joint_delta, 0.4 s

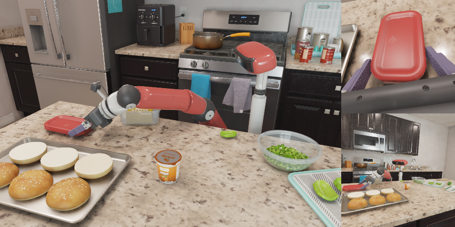R joints -69 30 -18 46 -32 64 -132, 510 509 937, 82 16 -54, 19 -98 1, 101. Torso joints 185. Camera -106 1186 1369, 34 -85 -41, -93 -37 0

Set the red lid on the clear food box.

R502500503485502513491476
